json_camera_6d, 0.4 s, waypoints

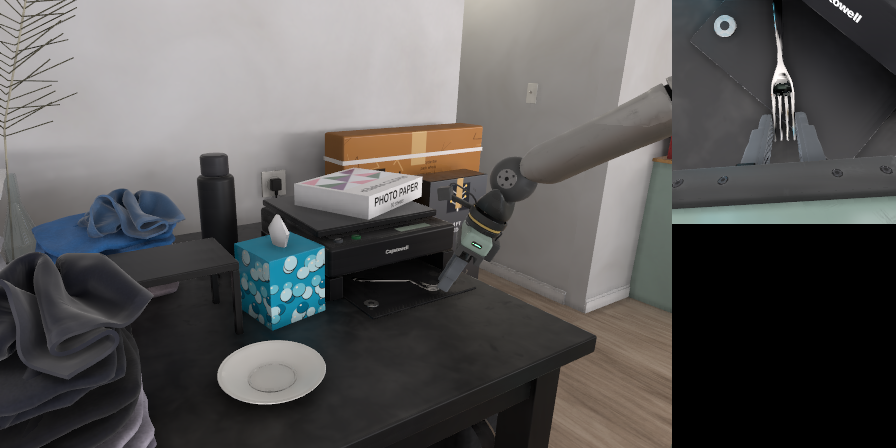R 206 106 911, -43 81 39, 26 -30 92, 23. Camera 414, 0 -95 -30
{"arm": {"position": [0.206, 0.106, 0.911], "rotation": [-0.865, -0.495, 0.079, 0.256, -0.301, 0.919], "gripper": 0.023}}

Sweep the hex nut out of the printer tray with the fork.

{"arm": {"position": [0.177, 0.109, 0.899], "rotation": [-0.741, -0.572, 0.352, 0.518, -0.153, 0.841], "gripper": 0.000}}
